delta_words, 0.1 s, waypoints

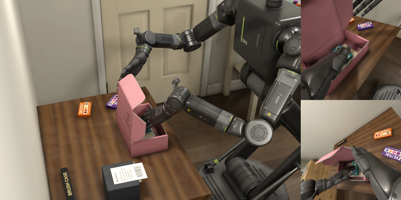R -36 816 1344, 40 25 -88, -86 43 -27, 31, tips 55 104 74, 27 144 96, 3 155 99, -18 145 98, -40 123 85. L 51 965 1227, 24 91 33, 97 -20 -14, 30, tips 56 -104 74, 27 -144 97, 4 -153 102, -18 -145 97, -40 -123 85. Base. Camera 1772, 0 57 82, 100 0 0

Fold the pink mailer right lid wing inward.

R right 14 down 1 near 23 cw 7 tipright 1 close 1t500500500i500500501m501497504r500501499l500500500 L right 5 down 7 near 1 tipaway 1 ccw 1 tipright 3 close 1i500501500m501501501r495510509l500500500 B500500500
